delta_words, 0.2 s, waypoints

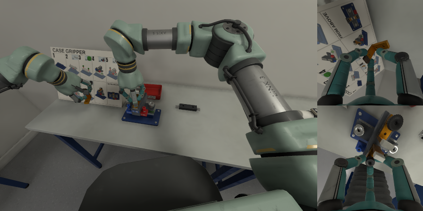R -102 345 357, 0 100 0, 97 0 -24, 24, tips 0 -20 146, 17 10 146, -17 10 146. L -356 356 429, -3 85 53, 5 53 -85, 24, tips 0 26 147, 16 -7 148, -16 -7 148. Base. Camera 504, 0 72 69, 100 0 0

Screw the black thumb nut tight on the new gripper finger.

R right 0 cw 1 close 18t500505498i493496497m507496497 L right 0 close 15t500500500i492501497m508501497 B500500500
